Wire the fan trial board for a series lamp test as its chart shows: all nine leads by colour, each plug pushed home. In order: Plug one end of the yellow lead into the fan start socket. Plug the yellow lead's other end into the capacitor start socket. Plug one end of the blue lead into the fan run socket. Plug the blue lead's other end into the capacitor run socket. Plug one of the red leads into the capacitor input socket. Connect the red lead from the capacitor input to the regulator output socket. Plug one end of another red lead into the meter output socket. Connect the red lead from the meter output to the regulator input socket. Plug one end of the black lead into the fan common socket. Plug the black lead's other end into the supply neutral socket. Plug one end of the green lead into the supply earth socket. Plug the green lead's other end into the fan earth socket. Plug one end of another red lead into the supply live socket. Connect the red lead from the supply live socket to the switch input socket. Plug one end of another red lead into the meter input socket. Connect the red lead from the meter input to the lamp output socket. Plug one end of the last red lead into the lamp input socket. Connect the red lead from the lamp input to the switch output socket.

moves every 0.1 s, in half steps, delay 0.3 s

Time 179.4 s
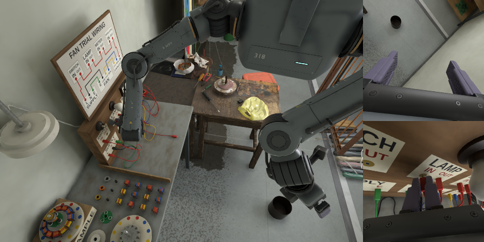C549 R399704435437546562516429569012e449604419 L578641306552585502539478411094e597536328

hold
R490498501
R498500501499496504514
R500500500499498503509
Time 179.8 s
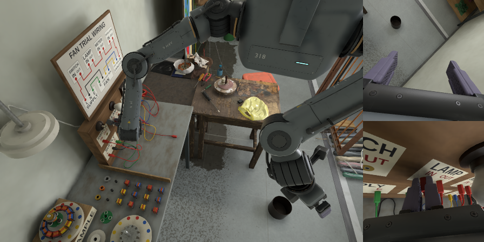C549 R398704436438546563516429568012e449604419 L578641306552585502539478411094e597536328

hold
hold
hold
hold
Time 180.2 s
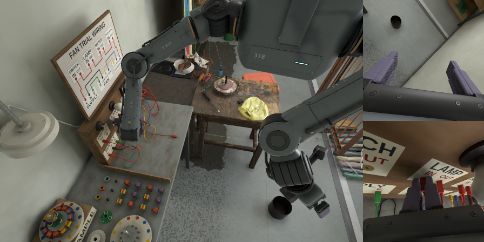C549 R398704436437546562517430569012e449605419 L578641306552585502539478411094e597536328

R504500499
R517502488
R533506479499498498500
R546520479501498485500
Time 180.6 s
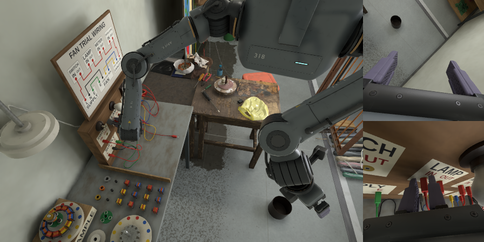C549 R398704436436546562517430569021e449604420 L578641306552585502539478411094e597536328

R552534485500496466500
R548538493496490449500
R544536498494482437500
R543534503491476434500
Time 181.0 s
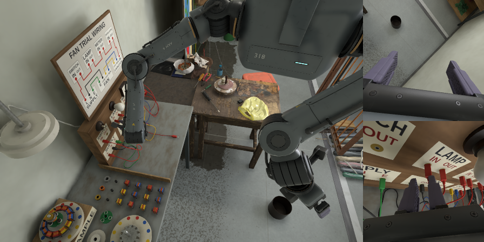C549 R406707432439551561510428569021e449605418 L578641306552585502539478411094e597536328

R545532502487470435500e477460585
R546530506484464438500e484464585
R547530508483460442500
R551530509480458445500
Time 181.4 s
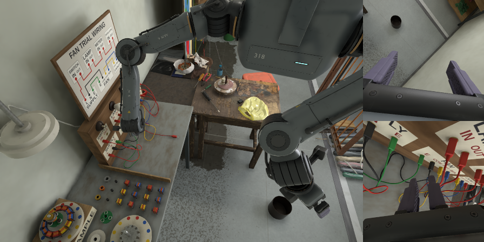C549 R416715431461577551467437570021e444597429 L578641306552585502539478411094e597536328

R554528510477454449500e500482571
R552526512476452453500e504488564
R552524512473450456500e504488551
R554524510472446459500
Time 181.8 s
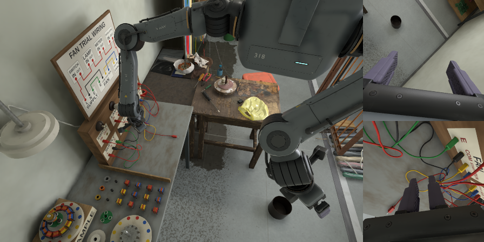C549 R427721433485594531426469560021e442591444 L578641306552585502539478411094e597536327

R553524514471444463500
R553522514468446466500
R552520517467446469500
R549520516466442473500
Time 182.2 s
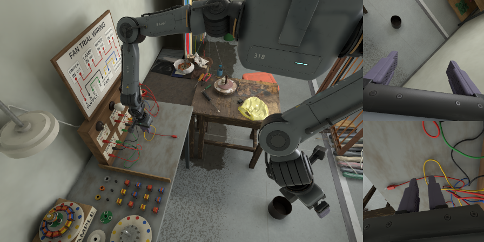C549 R438727435508599511404505527021e443589455 L578641306552585502539478411094e597537328

R550520513467442475500e506526506
R548520512465442478500
R543520516462444479500
R540518512460444481500
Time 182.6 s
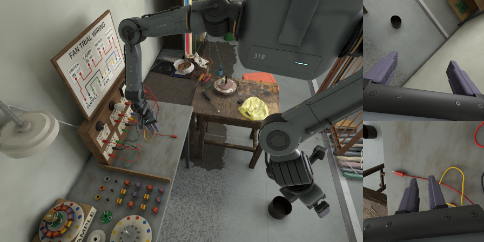C549 R450731438529596495406528481021e444590458 L578641306552585502539478411094e597537328

R538518513461444483500
R533520510459444484500
R531520511459444484500
R526518510462450485500
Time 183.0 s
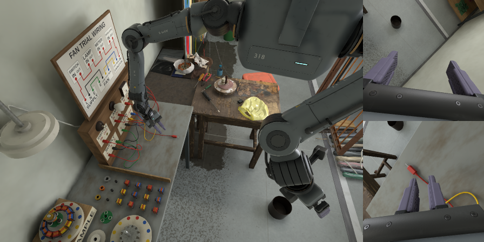C549 R459735441548587486429528436021e445597457 L578641306552585502539478411094e597537328

R521520508464456486500
R517524507472468490500
R514524504481478494500
R507516502
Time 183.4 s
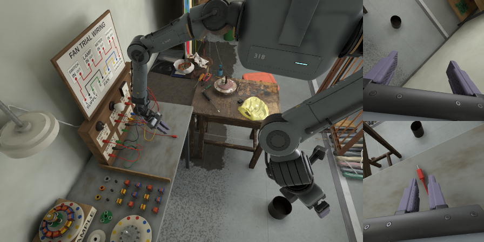C549 R465740443564575484463511408021e448608452 L578641306552585502539478411094e597537328

R502506499498498501500
hold
hold
R518510498500496500500
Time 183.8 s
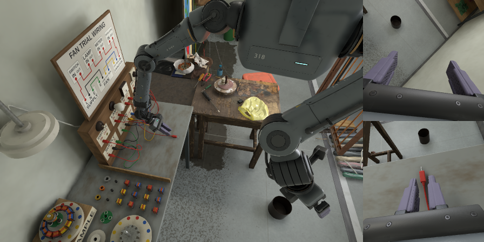C549 R468744444569571484477500403021e453618450 L578641306552585502539478411094e597537328

R535520497500492500500
R536528495
R524530496
R514524498
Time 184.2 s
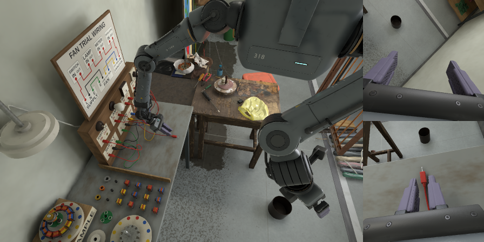C549 R470745444569571485479500402021e453618450 L578641306552585502539478411094e597537328

R506518498500500500479
hold
hold
R501500502
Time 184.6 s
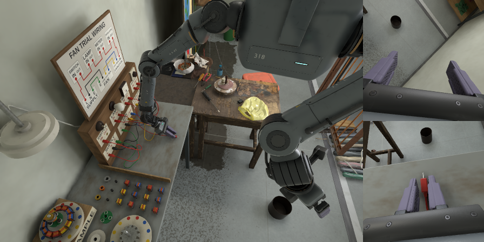C549 R475751443569571486481500402021e457624448 L578641306552585502539478411094e597537328

hold
hold
R498498501
R495482497
